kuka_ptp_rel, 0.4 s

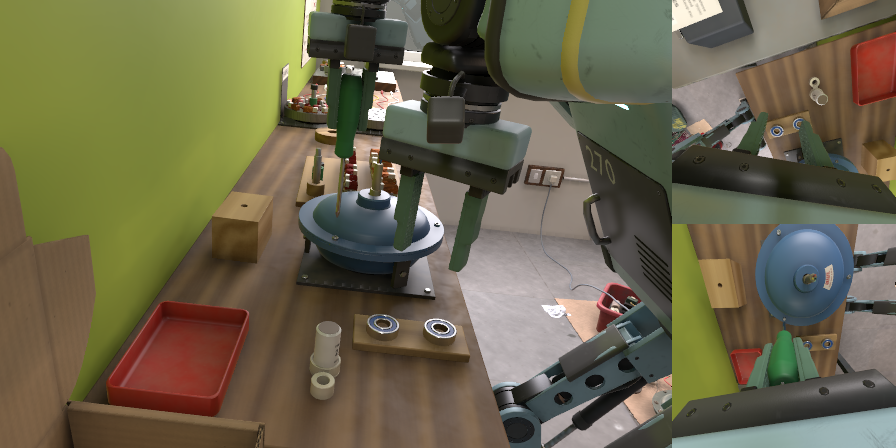R joints 157 -2 -117 77 -46 77 145, 492 51 241, 0 1 -100, -99 -16 0, 27. L joints 150 61 -109 127 -74 88 123, 401 268 183, 1 0 -100, 87 -50 1, 45. Torso joints 374. Base. Camera 484 689 387, 1 -91 -42, -99 -5 9

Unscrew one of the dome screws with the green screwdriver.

R: PTP_REL {A1 -1.78, A2 -0.12, A3 -1.31, A4 2.05, A5 -1.53, A6 -3.17, A7 1.13}
R: GRIP(0.0)
